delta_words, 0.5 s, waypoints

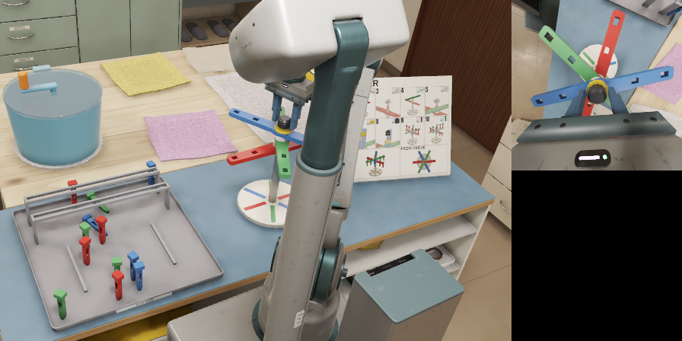R 157 802 1273, 0 100 -1, -80 0 60, 43. Base. Camera 1901, 6 60 80, 99 -10 0

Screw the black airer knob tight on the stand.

R down 1 away 1 ccw 6 close 15 B500500500
